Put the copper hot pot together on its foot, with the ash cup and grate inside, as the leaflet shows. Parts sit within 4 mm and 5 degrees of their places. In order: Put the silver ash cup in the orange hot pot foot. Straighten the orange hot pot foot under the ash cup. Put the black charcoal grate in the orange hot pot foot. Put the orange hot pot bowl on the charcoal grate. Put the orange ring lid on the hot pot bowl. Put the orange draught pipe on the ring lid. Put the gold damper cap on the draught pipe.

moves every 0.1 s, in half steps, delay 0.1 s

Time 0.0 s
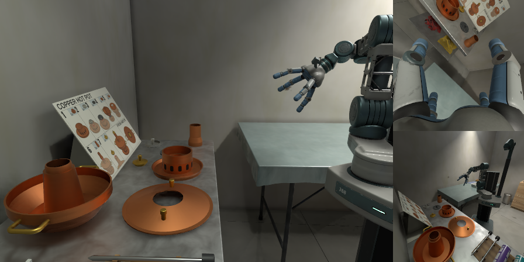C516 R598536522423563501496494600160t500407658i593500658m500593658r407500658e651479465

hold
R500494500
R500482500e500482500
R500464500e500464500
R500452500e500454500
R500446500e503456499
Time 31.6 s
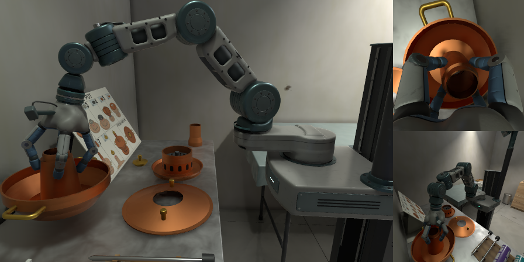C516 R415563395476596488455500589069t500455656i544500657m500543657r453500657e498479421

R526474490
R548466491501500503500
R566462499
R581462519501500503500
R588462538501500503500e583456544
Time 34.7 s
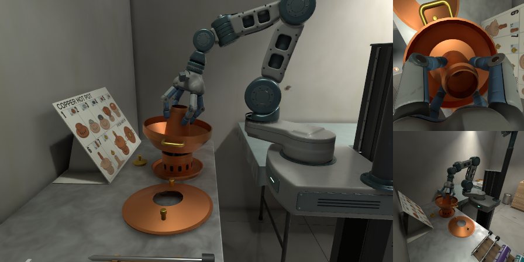C516 R485549464468594493455491589069t500455656i544500657m500543657r453500657e572465453

R501504498i458498481m498459481r546498479
R503502499i458498481m498459481r546498479
R504502500i458498481m498459481r546498479
R503502499499500497500i458498481m498459481r546498479
R499502502498500495500i458498481m498459481r546498479
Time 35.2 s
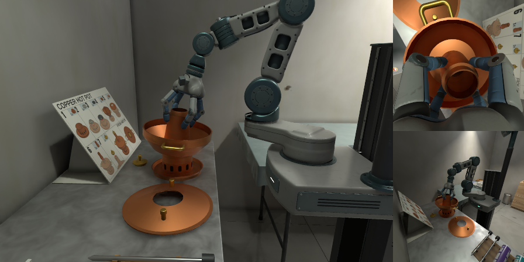C516 R485552464468595494455491589069t500455656i544500657m500543657r453500657e571465453

R495502502498500495500i458498481m498459481r546498479
R494502504498500495500i458498481m498459481r546498479
R494500504498500495500i458498481m498459481r546498479
R492500503497500492500i458498481m498459481r546498479
R493502501i458498481m498459481r546498479
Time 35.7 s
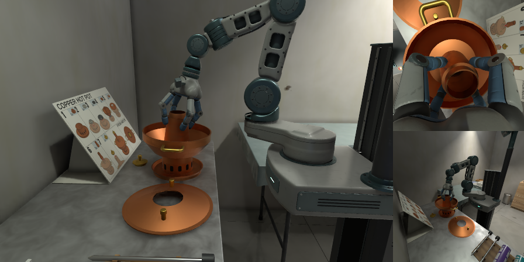C516 R483554465474596491455496589069t500455656i544500657m500543657r453500657e566463455

R496504500499500497500i458498481m498459481r546498479
R500502500498500499500i458498481m498459481r546498479
Ri458498481m498459481r546498479
R502496501500500500500i458497481m498459481r546498479
Ri458497481m498459481r546498479
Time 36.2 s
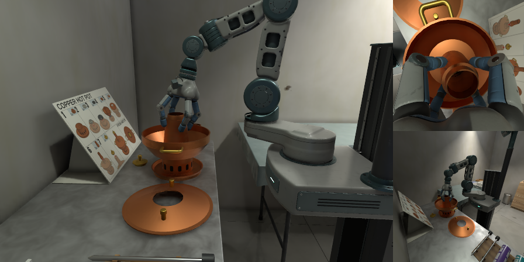C516 R482556465477597490455499589069t500455656i544500657m500543657r453500657e561463456

Ri458497481m498459481r546497479
R503502499t500521493i467498487m498468487r536498486
Rt500507498i488499497m499489497r513499497
R503500499t500499500i501500500m500501500r499500500
Rt500497500i503500500m500503500r497500500
R500498500t500495500i504500500m500505500r495500500
R500496500t500493500i507500500m500508500r494500500
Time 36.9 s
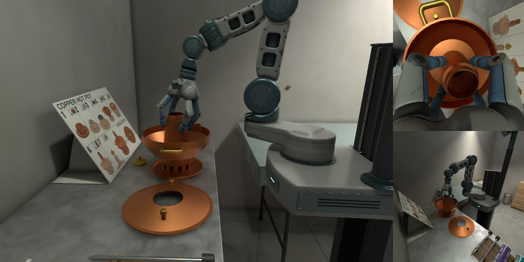C516 R482556465477597490455498589073t500453656i547500657m500546657r451500657e561463456

R500494500t500495501
R500480500r498500500
R500460500i502500501
R500438500
R501426498t500506500i494500500m500494500r506500500
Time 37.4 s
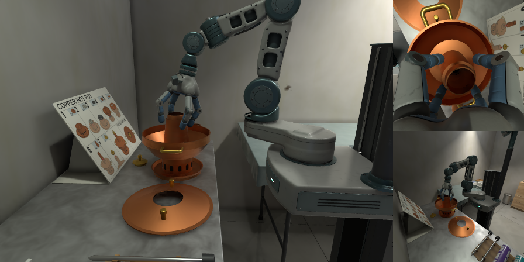C516 R482551465477597490455498589087t500447657i553500657m500553657r446500657e563463455

R501432494t500512500i488500500m500488500r512500500
R498444486501502503500t500512500i488500500
R493458462502506510500t500512500i488500500m500489500r512500500
R489468436503510517500t500512500i488500500m500489500r511500500e543516487
R486484410503514519500t500512500i488500500m500489500r511500500e540522489
